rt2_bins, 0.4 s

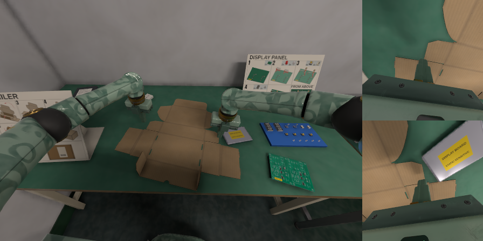R 550 -131 848, -1 1 -100, -10 -99 -1, 0. L 597 248 860, -1 -1 -100, -14 -99 1, 0. Base. Camera 156 8 1349, 68 7 -73, 11 -99 0

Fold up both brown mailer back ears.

0 136 111 108 128 128 128 255 138 130 104 128 128 128 255 128 128 128
